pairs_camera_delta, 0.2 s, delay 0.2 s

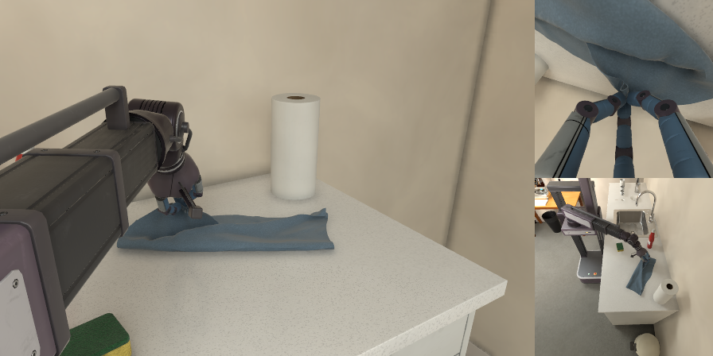R -165 43 818, -3 48 88, -100 2 -5, 0, tips 0 -5 148, 8 7 148, -5 3 148. Camera 1330, 1 -93 -37

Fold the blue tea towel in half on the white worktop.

position x=-26 y=-25 z=-7 rotation rx=+9.5 ry=-7.2 rz=-15.0 grip=+52 thumb thumb_x=+0 thumb_y=+33 thumb_z=-26 index index_x=-38 index_y=-25 index_z=-38 middle middle_x=+38 middle_y=-23 middle_z=-41
